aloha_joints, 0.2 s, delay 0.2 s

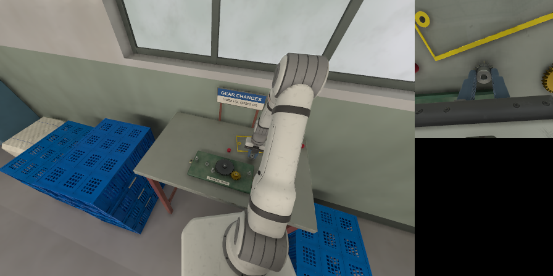R joints 22 38 118 0 23 3, 484 -174 36, 0 0 -100, -43 -91 0, 25. Torso joints 573. Base. Camera 3 141 753, 67 -8 -74, -11 -99 0
[0.391, 0.666, 2.067, 0.005, 0.408, 0.044, 0.23, 0.573, 0.000, 0.000, 0.000]

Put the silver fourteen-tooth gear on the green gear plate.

[0.305, 0.517, 2.154, 0.004, 0.472, 0.107, 0.00, 0.573, 0.000, 0.000, 0.000]
